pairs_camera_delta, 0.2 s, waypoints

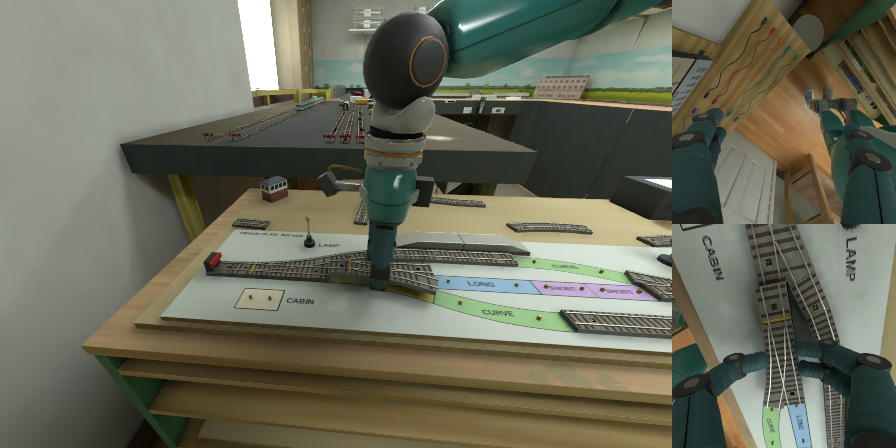R 59 62 334, -1 86 50, 20 -49 85, 27, tips 0 -25 131, 12 18 131, -12 21 131. L -388 37 -241, 0 87 50, 79 -31 53, 126, tips 0 75 145, 12 -74 147, -12 -74 147. Base. Head -43 30. Camera 255, 0 -87 -49

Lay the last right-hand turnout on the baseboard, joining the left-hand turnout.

R: position x=+0 y=+7 z=+4 grip=-15 thumb thumb_x=+0 thumb_y=+14 thumb_z=-8 index index_x=+0 index_y=-11 index_z=-6 middle middle_x=+0 middle_y=-11 middle_z=-5 | L: position x=+0 y=+0 z=+0 | head pan=+0.2 tilt=-0.1
